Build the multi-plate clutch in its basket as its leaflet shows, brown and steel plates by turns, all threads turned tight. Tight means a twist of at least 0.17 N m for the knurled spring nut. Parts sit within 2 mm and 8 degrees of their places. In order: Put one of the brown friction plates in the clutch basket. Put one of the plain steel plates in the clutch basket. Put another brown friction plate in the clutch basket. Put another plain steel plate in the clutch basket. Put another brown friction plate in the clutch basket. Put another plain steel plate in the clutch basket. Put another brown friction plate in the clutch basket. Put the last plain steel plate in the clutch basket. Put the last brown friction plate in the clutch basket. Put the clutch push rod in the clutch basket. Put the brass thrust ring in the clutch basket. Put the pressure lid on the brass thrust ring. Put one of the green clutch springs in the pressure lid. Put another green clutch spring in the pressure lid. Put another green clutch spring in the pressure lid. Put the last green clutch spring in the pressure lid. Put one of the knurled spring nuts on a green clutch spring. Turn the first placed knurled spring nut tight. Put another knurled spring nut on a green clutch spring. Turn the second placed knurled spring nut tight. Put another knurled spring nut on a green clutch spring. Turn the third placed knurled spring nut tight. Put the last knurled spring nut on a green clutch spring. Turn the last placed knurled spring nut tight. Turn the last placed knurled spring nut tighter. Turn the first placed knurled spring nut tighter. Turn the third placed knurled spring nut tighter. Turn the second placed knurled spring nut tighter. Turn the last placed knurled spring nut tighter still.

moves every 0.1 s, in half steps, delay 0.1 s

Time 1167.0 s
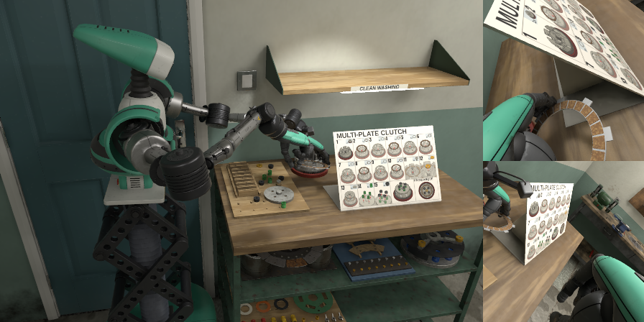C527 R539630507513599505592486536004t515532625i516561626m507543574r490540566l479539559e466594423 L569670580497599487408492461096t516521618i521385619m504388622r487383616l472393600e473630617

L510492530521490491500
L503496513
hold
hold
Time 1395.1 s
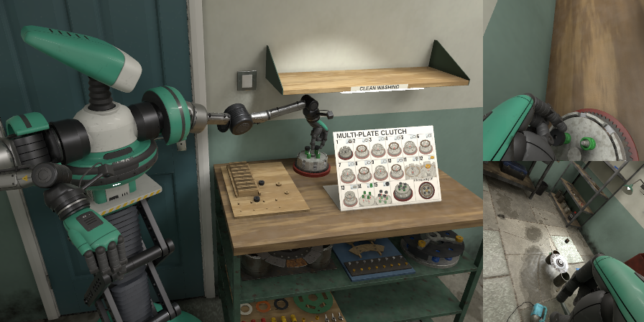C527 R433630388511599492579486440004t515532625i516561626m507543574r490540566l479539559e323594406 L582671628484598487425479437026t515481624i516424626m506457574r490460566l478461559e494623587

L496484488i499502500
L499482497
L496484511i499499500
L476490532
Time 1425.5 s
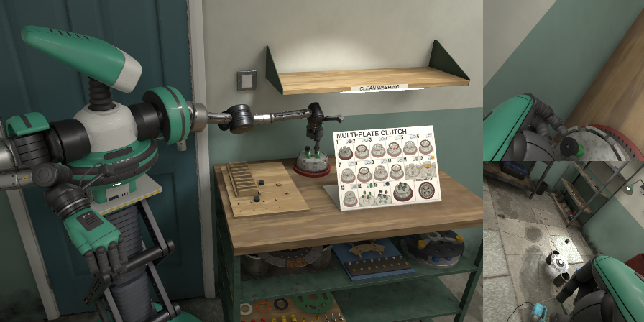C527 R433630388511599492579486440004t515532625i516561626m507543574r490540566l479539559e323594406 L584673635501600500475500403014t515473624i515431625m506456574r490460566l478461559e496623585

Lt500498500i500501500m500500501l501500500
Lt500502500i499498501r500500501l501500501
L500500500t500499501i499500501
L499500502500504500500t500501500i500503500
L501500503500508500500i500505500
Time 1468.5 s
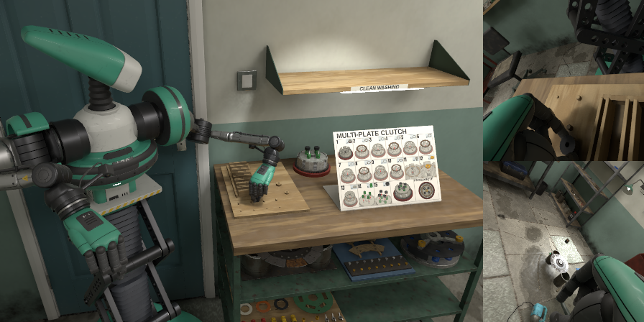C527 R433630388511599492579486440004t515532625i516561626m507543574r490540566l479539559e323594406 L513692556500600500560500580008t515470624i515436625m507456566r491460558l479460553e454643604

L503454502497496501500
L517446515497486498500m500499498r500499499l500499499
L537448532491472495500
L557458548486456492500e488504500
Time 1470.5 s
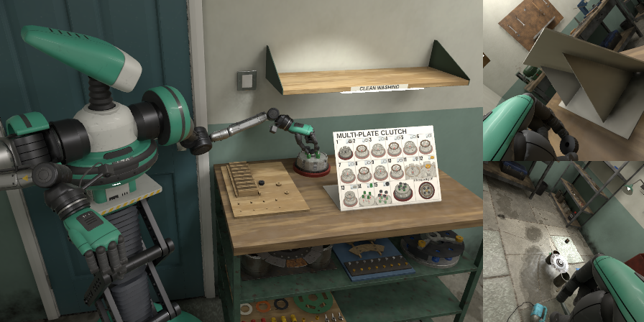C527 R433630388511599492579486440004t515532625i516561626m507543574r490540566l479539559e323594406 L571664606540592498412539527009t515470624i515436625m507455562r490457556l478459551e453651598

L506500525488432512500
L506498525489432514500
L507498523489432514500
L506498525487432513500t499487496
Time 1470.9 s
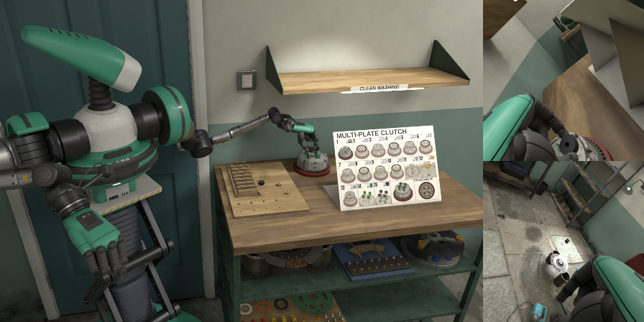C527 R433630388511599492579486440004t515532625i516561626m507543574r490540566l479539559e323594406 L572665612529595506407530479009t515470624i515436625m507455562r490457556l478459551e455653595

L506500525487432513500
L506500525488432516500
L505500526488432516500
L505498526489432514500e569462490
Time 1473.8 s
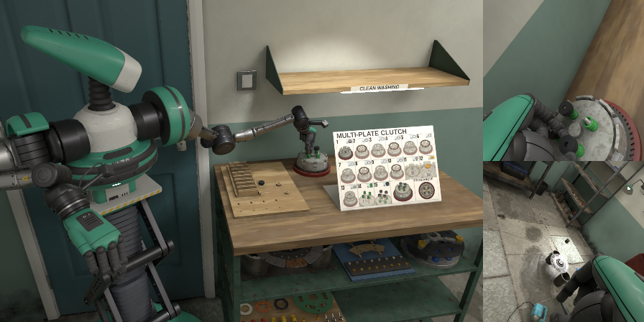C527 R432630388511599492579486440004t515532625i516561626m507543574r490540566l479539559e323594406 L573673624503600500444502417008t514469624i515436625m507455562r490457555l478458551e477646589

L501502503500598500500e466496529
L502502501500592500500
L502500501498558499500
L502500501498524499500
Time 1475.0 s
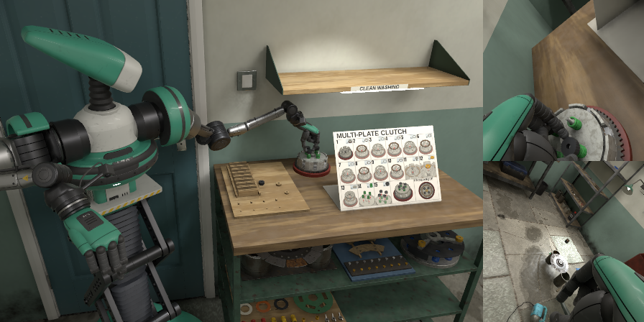C527 R433630388511599492579486440004t515532625i516561626m507543574r490540566l479539559e323594406 L574671624500600499404500470012t515472624i515435625m507455562r490457555l478458551e472644595

L499486495491432507500t500505500i500494500m500500502r500501501l500501501
L496486488491424507500t500510500i500491500m500501506r500501502l500500503
L491488483491420507500r500502506l500501504
L490490482489420507500m500500506r500501504l501502506
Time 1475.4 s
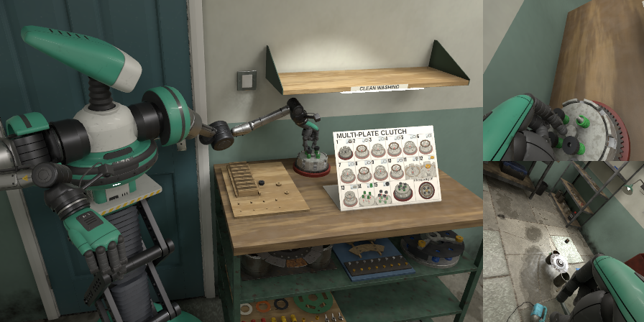C527 R433630388511599492579486440004t515532625i516561626m507543574r490540566l479539559e323594406 L573669623498600492430493429022t514479624i515427625m507456566r490458557l478458553e476643593

L488492481489420507500m500500506r500502506e537478485
L488494481490420508500r500501505l500500502e540472484
L488494481490420508500m500500503r500501504l500500502
L490496482490426508500
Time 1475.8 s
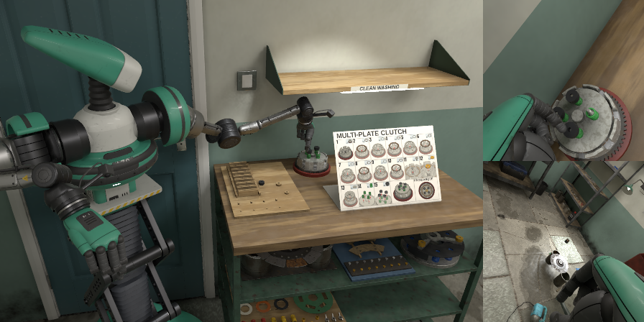C527 R433630388511599492579486440004t515532625i516561626m507543574r490540566l479539559e323594406 L571667618500599483481484403026t514482624i515425625m507456573r490460564l478460558e483639589

L493496489492452505500r500500501
Ll500501501
L498500499
hold
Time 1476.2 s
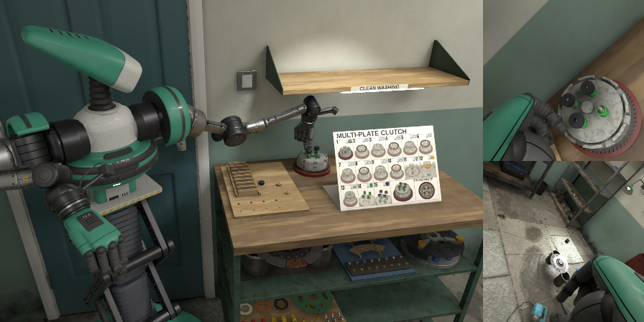C527 R433630388511599492579486440004t515532625i516561626m507543574r490540566l479539559e323594406 L569667616502598479509479403026t514482624i515425625m507456574r490460566l478461560e489635586

L500502500
L501510498
L501520498
L505520503
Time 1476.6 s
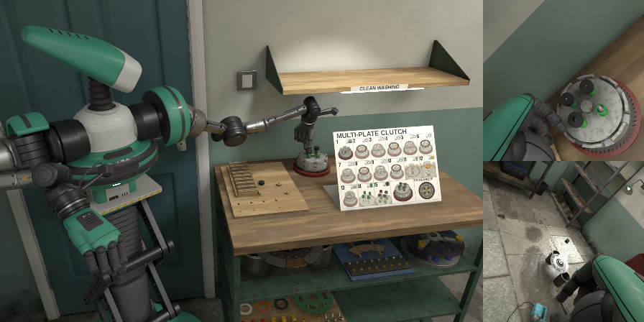C527 R433630388511599492579486440004t515532625i516561626m507543574r490540566l479539559e323594406 L569668616502598479509479403026t514482624i515425625m507456574r490460566l478461560e489636586

L509514508
L510506515
L509504520500500500500
L515502518
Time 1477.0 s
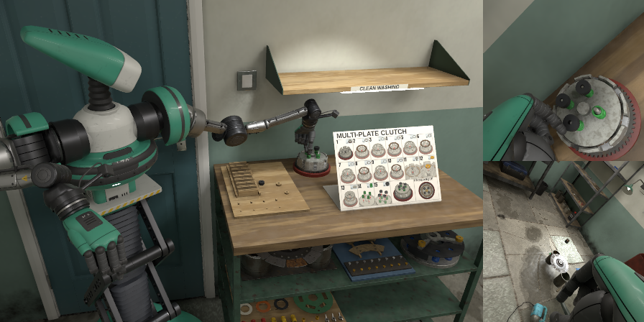C527 R432630388511599492579486440004t515532625i516561626m507543574r490540566l479539559e323594406 L570671618502598479509479403025t514482624i514428625m507456574r490460566l478461560e489635585

L523502516i501495500
L527502509i502497500
L526500504i502501500
L524498496i502504500
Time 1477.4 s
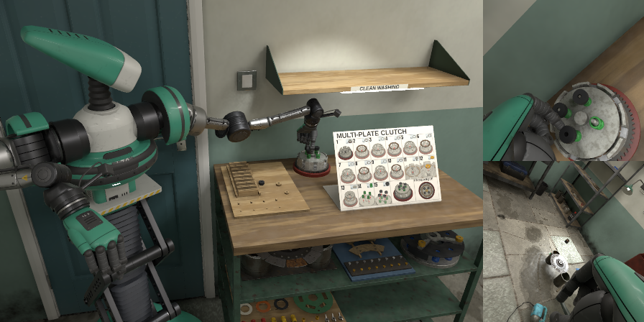C527 R433629388511599492579486440004t515532625i516561626m507543574r490540566l479539559e323594406 L574671621501598479510479403029t514482624i514419625m507456574r490460566l478461560e493630585

L521498489i502506500
L515498483i501507500
L510498480i500507500
L511492481i500508500
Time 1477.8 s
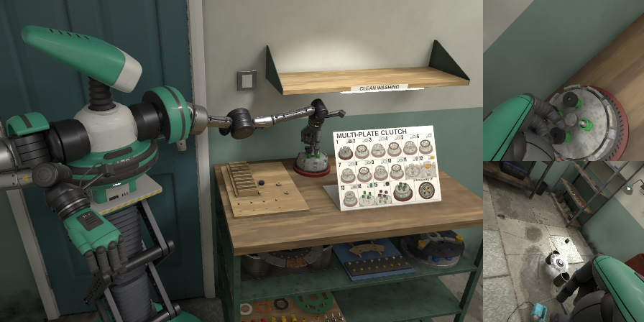C527 R433630388511599492579486440004t515532625i516561626m507543574r490540566l479539559e323594406 L578671619502598479509479403029t514482624i516421626m507456574r490460566l478461560e496626582

L510484487
L502480497i499503500
L487482502i499498500
L467490501
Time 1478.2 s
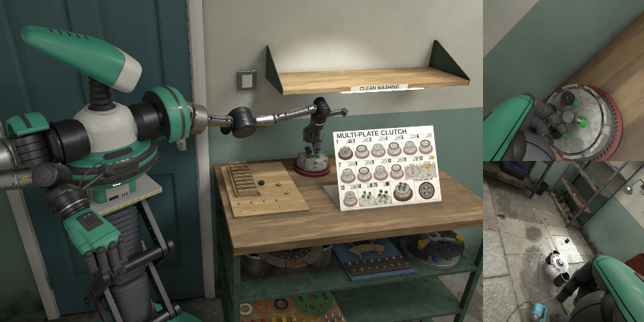C527 R433630388511599492579486440004t515532625i516561626m507543574r490540566l479539559e323594406 L579668617502598479509479403025t514482624i516428626m507456574r490460566l478461560e497625581

L451498501
L454508498i500499500
L470516496e474530512
L492518498
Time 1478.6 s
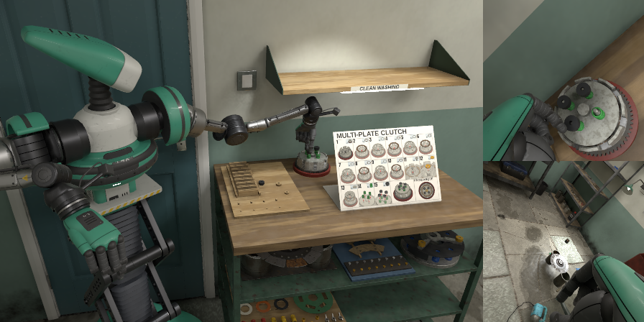C527 R432630388511599492579486440004t515532625i516561626m507543574r490540566l479539559e323594406 L571668617502598479509479403026t514482624i515425626m507456574r490460566l478461560e490634585

L506516506
L509510512
L509504520
L516504519i501496500
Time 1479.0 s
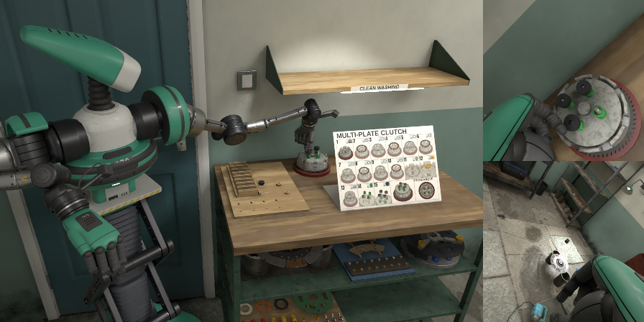C527 R432630388511599492579486440004t515532625i516561626m507543574r490540566l479539559e323594406 L570670618502598479509479403025t514482624i515428625m507456574r490460566l478461560e489634586

L523504516i501495500
L527506509500502500500i501496500
L527506502
L525500494i502503500
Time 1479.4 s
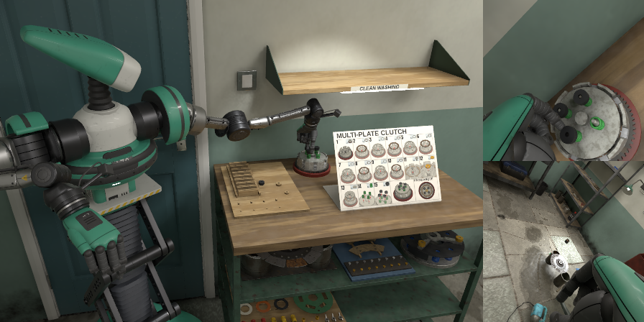C527 R432630388511599492579486440004t515532625i516561626m507543574r490540566l479539559e323594406 L574671621501598479510479403029t514482624i514420625m507456574r490460566l478461560e492630585

L521498489i502505500
L514496485i501506500
L510496480i500507500
L510492483i500506500
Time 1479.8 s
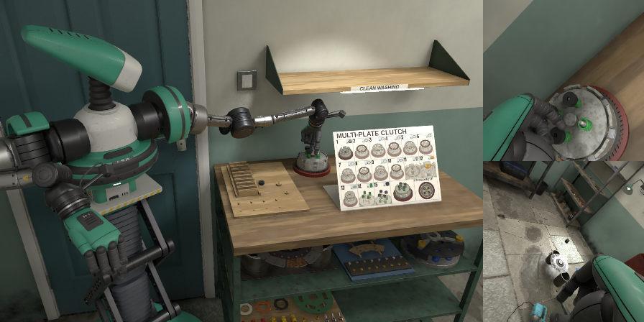C527 R433630388511599492579486440004t515532625i516561626m507543574r490540566l479539559e323594406 L578671619501598480509479403028t514482624i516421625m507456574r490460566l478461560e496625582

L511486490i500507500
L501480498i499504500
L487482502i499499500
L466490498i499497500
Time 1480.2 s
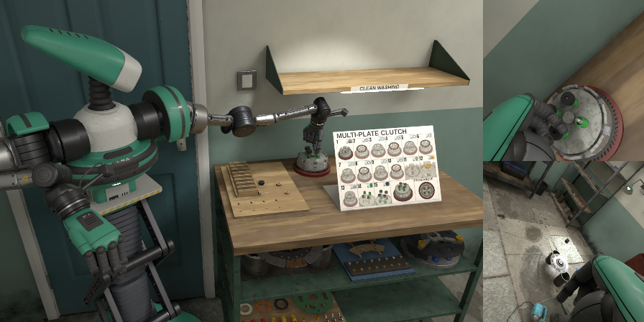C527 R433630388511599492579486440004t515532625i516561626m507543574r490540566l479539559e323594406 L579668617501598480509479403025t514482624i516428625m507456574r490460566l478461560e498624581

L450498498
L454508498
L472516497
L492518498
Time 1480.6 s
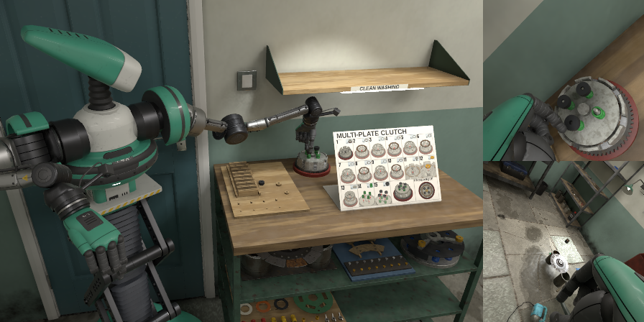C527 R432630388511599492579486440004t515532625i516561626m507543574r490540566l479539559e323594406 L570668617502598479509479403026t514482624i515425625m507456574r490460566l478461560e490633586

L506514506
L510508515
L509504520
L515504518i501497500
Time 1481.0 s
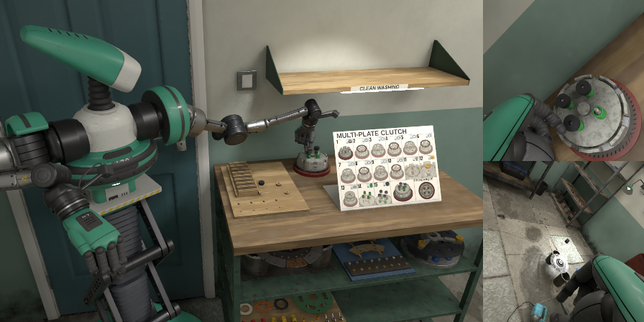C527 R432630388511599492579486440004t515532625i516561626m507543574r490540566l479539559e323594406 L570671618501598479509479403025t514482624i514427625m507456574r490460566l478461560e489634586

L521504515
L525502508i502498500
L527502502
L525500494i502504500
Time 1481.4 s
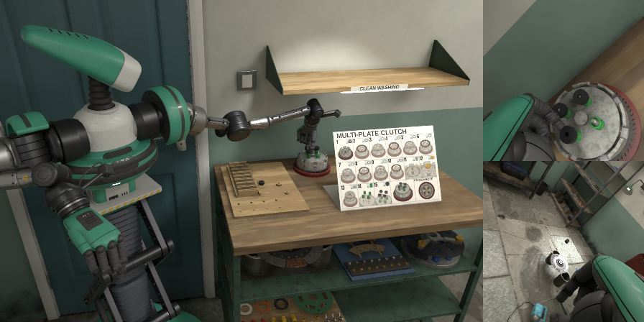C527 R433630388511599492579486440004t515532625i516561626m507543574r490540566l479539559e323594406 L574671621501598479510479403029t514482624i514420625m507456574r490460566l478461560e492630585

L521498489i502506500
L515498483i501507500
L511496481i501508500
L511492481i500509500
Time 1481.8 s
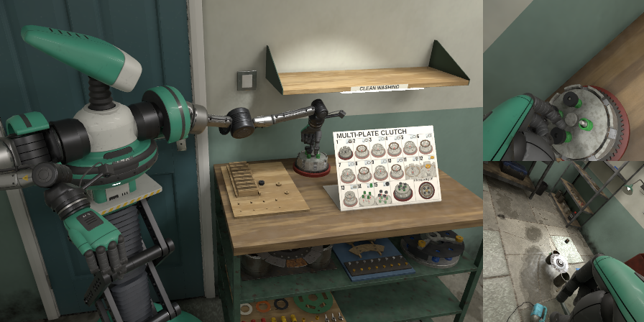C527 R433630388511599492579486440004t515532625i516561626m507543574r490540566l479539559e323594406 L578671619501598480509480403029t514482624i516420626m507456574r490460566l478461560e496626582

L510484487i500509500
L502480497i499503500
L489482503i499498500
L467490501i499496500
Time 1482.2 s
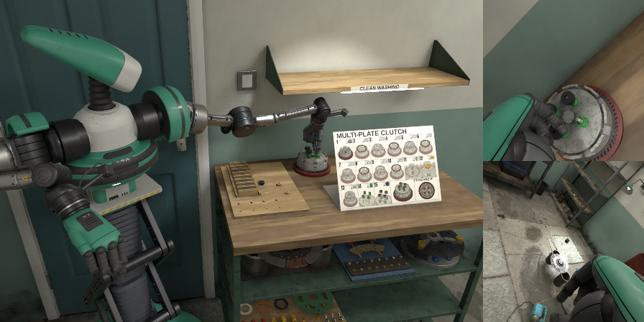C527 R433630388511599492579486440004t515532625i516561626m507543574r490540566l479539559e323594406 L579668617501598480509479403025t514482624i516429626m507456574r490460566l478461560e497624581

L450498498e451554536
L454508498
L470516496
L492518498
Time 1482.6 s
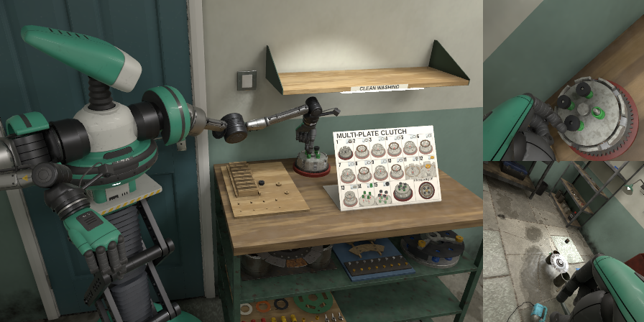C527 R432630388511599492579486440004t515532625i516561626m507543574r490540566l479539559e323594406 L570668617502598480509479403026t514482624i515425626m507456574r490460566l478461560e490633587

L506516506
L510508515
L509504520
L516504519i501495500
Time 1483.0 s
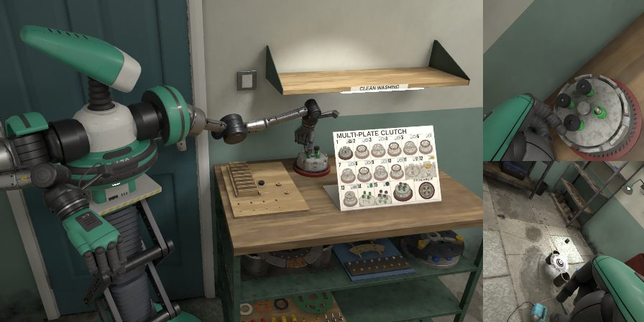C527 R432630388511599492579486440004t515532625i516561626m507543574r490540566l479539559e323594406 L570671618501598479509479403025t514482624i514428625m507456574r490460566l478461560e489634587

L521504515
L525506508i502496500
L527506502i502500501
L525502494i502503501
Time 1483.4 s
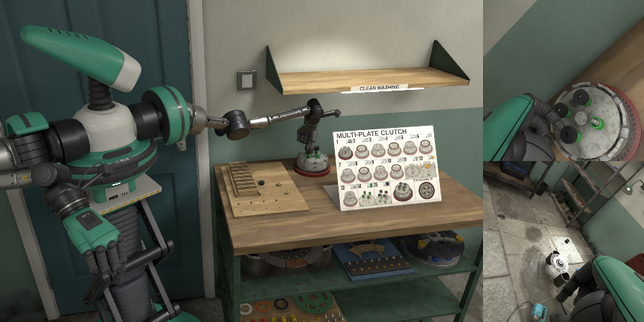C527 R432630388511599492579486440004t515532625i516561626m507543574r490540566l479539559e323594406 L574671621501598479510479403029t514482624i514420625m507456574r490460566l478461560e492629586

L521496489i501505500
L514496485i500506500
L510496480i500508499
L510492483i500508499
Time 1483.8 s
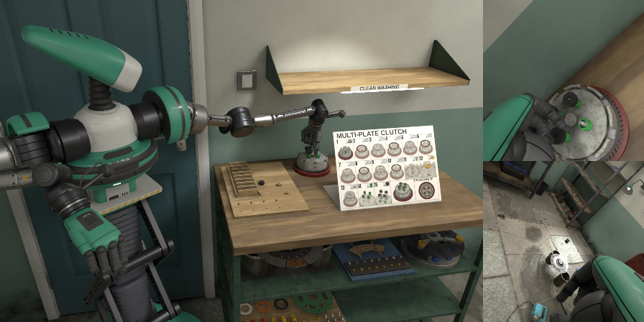C527 R433630388511599492579486440004t515532625i516561626m507543574r490540566l479539559e323594406 L578671619501598480509480403029t514482624i516419626m507456574r490460566l478461560e496625583

L509486489i500506499
L501480498i499503500
L487484502i499499500
L464490497i499497500
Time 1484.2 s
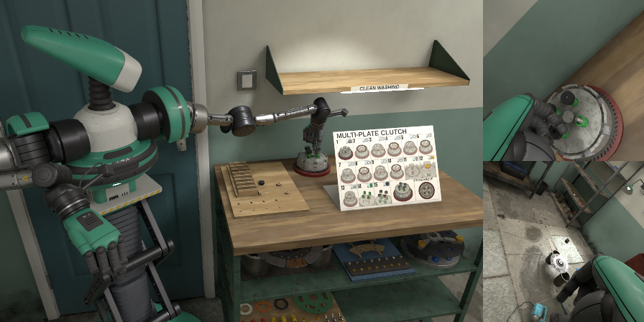C527 R433630388511599492579486440004t515532625i516561626m507543574r490540566l479539559e323594406 L579668617501598479509479403025t514482624i516428625m507456574r490460566l478461560e497624582

L442496496
L447498499
L472498500
L494500499
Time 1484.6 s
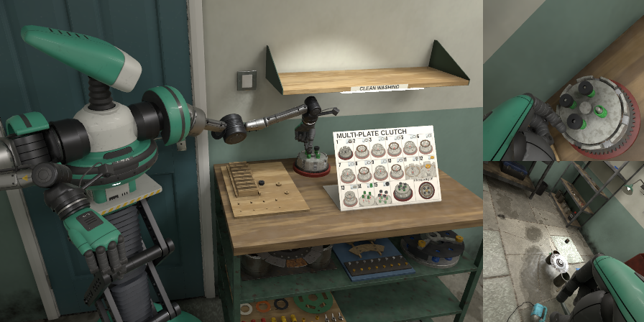C527 R432630388511599492579486440004t515532625i516561626m507543574r490540566l479539559e323594406 L570667616502598480509479403026t514482624i515425625m507456574r490460566l478461560e489634587

hold
hold
L500506500
L500514500500498500500
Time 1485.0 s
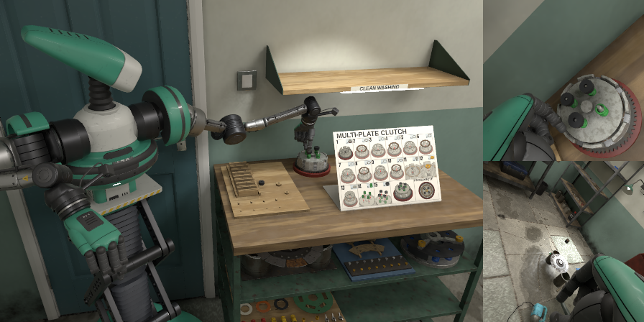C527 R433630388511599492579486440004t515532625i516561626m507543574r490540566l479539559e323594406 L569668616501598479509479403026t514482624i515425625m507456574r490460566l478461560e488634587

L503518502
L510516506
L512510512
L508504519
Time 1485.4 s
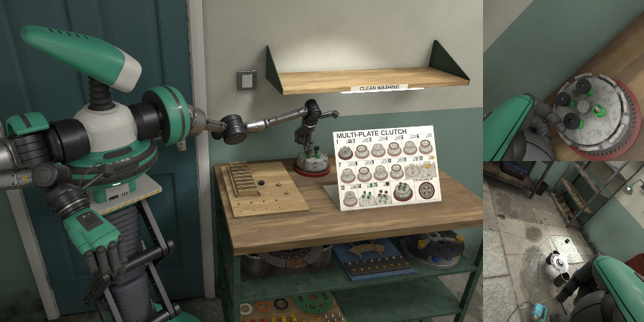C527 R432630388511599492579486440004t515532625i516561626m507543574r490540566l479539559e323594406 L570671617501598479510479403026t514482624i514426625m507456574r490460566l478461560e489634587

L512504519
L520504517i501497501
L526502511i502498501
L526502504
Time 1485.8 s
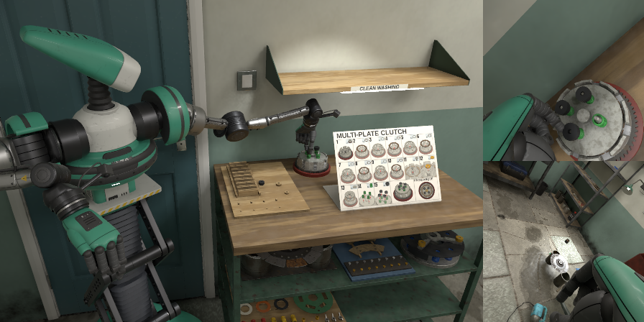C527 R432630388511599492579486440004t515532625i516561626m507543574r490540566l479539559e323594406 L572671620501598480510480403027t514482624i513423625m507456574r490460566l478461560e491631586

L524500496i502504500
L521498492
L516498484i501506500
L512498479i501507500
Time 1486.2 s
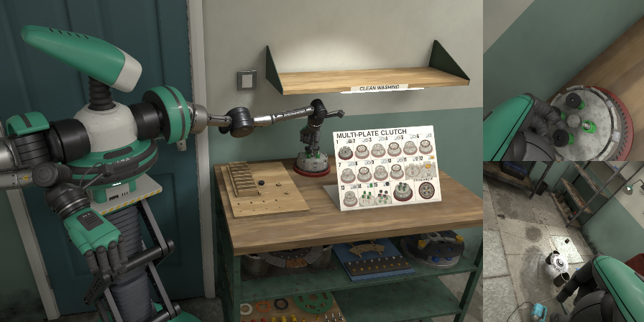C527 R433630388511599492579486440004t515532625i516561626m507543574r490540566l479539559e323594406 L577671620501598480510480403029t514482624i516420626m507456574r490460566l478461560e496625583

L511496481i500507499
L511488486
L503480495
L492480502i499498500
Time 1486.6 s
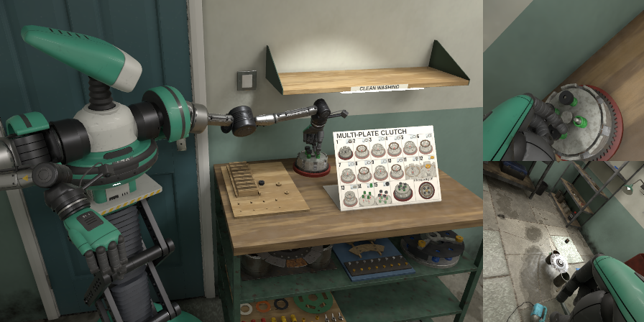C527 R433630388511599492579486440004t515532625i516561626m507543574r490540566l479539559e323594406 L579670617502598479510479403025t514482624i516428625m507456574r490460566l478461560e498623581

L473488502i499497500
L454496498
L452506499
L464514497
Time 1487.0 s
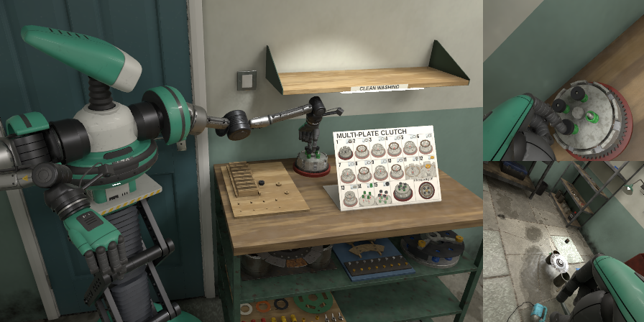C527 R433630388511599492579486440004t515532625i516561626m507543574r490540566l479539559e323594406 L573668617502598480510480403026t514482624i515425625m507456574r490460566l478461560e493629585

L486518496
L503516502
L510510511
L508506519
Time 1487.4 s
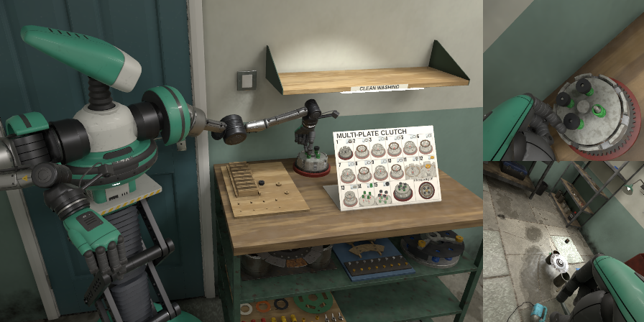C527 R432630388511599492579486440004t515532625i516561626m507543574r490540566l479539559e323594406 L570671617502598479510479403025t514482624i514427625m507456574r490460566l478461560e489634587

L514504520i501496501
L520504517
L524504510i501496501
L526508504i502498501
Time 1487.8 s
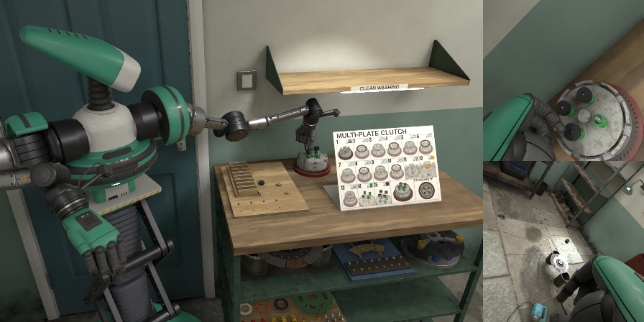C527 R432630388511599492579486440004t515532625i516561626m507543574r490540566l479539559e323594406 L572671621501598480510480403027t514482624i514423625m507456574r490460566l478461560e491631586

L525504497i502502501
L521500492i502504500
L515498486i501505500
L511496481i500506499
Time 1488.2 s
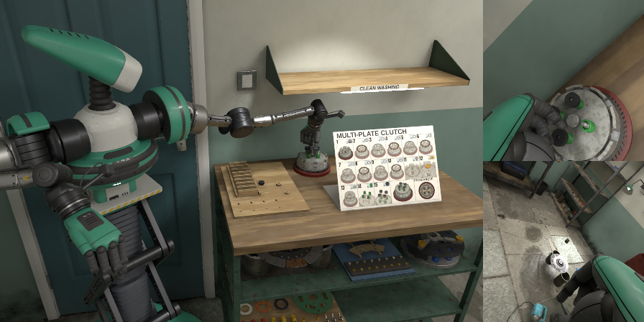C527 R433630388511599492579486440004t515532625i516561626m507543574r490540566l479539559e323594406 L577672620501598480510480403029t514482624i516420626m507456574r490460566l478461560e495626583

L511492481i500507499
L512486488i499506499
L505482496
L492482502i499499500
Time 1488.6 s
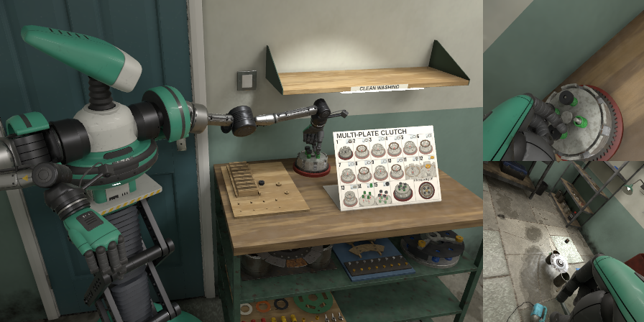C527 R433630388511599492579486440004t515532625i516561626m507543574r490540566l479539559e323594406 L579670617502598479510479403025t514482624i516427625m507456574r490460566l478461560e498623581

L473488502
L453496500i500498500
L450506498
L464512497i500499500
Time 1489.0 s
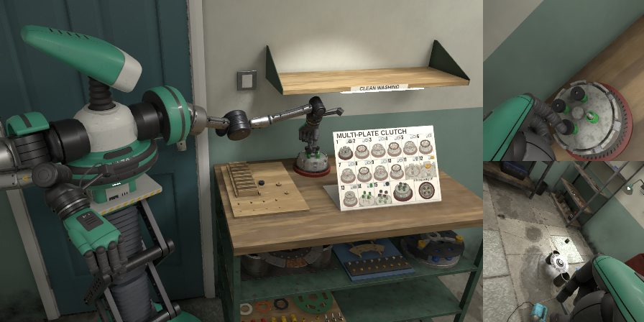C527 R433630388511599492579486440004t515532625i516561626m507543574r490540566l479539559e323594406 L573668617502598480510479403026t514482624i515425625m507456574r490460566l478461560e493629585

L486518496e485514510
L503518502e500496504
L510510511
L509504520
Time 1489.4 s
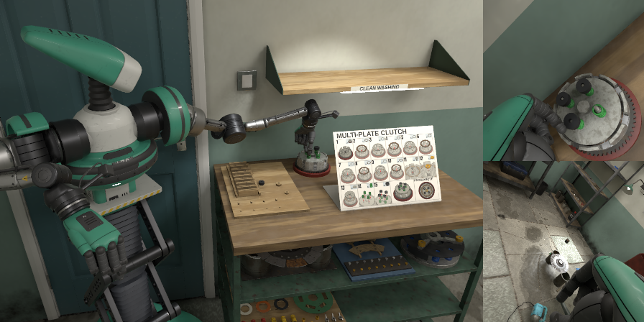C527 R432630388511599492579486440004t515532625i516561626m507543574r490540566l479539559e323594406 L570671617502598480510480403025t514482624i514427625m507456574r490460566l478461560e488634588

L514504520
L520504517i501497501
L524504510i502497501
L526502504
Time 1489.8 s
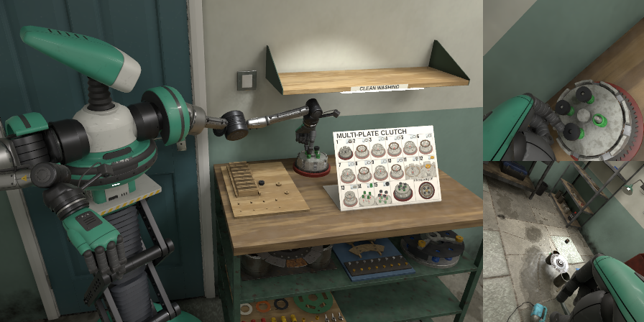C527 R432630388511599492579486440004t515532625i516561626m507543574r490540566l479539559e323594406 L572671621501598480511479403028t514482624i514422626m507456574r490460566l478461560e491630587

L525502497i502503500
L522500490i501505500
L515496486i500506500
L511496481i500507499
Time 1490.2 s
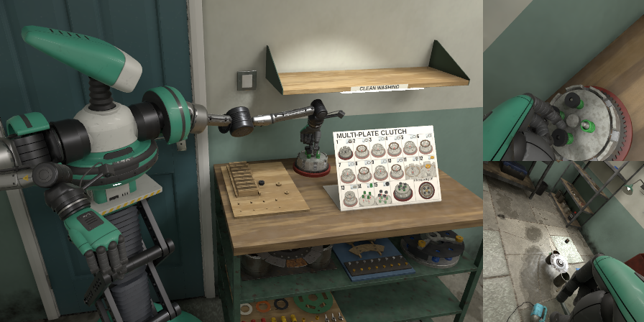C527 R433630388511599492579486440004t515532625i516561626m507543574r490540566l479539559e323594406 L577672620501598480510480403029t514482624i516420626m507456574r490460566l478461560e495625584

L510494483i500506499
L510488487i499506499
L505482496
L492480502i499499500
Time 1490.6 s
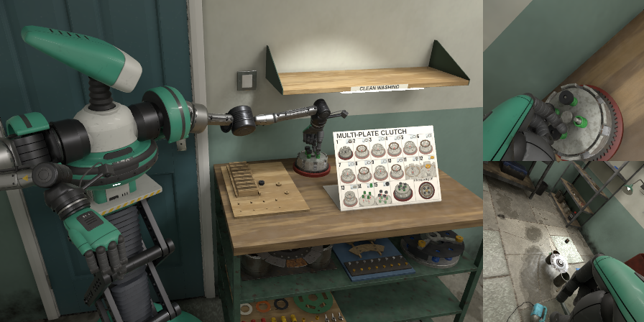C527 R433630388511599492579486440004t515532625i516561626m507543574r490540566l479539559e323594406 L579670617502598480510479403025t514482624i515427625m507456574r490460566l478461560e497623582

L474488501i500497500
L454496498
L452504499
L463512496
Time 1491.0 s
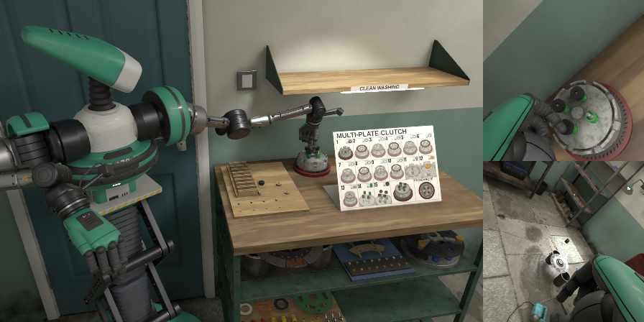C527 R433630388511599492579486440004t515532625i516561626m507543574r490540566l479539559e323594406 L573668617502598480510480403026t514482624i515425625m507456574r490460566l478461560e492628586

L485518498
L503518502
L510512511
L509506517
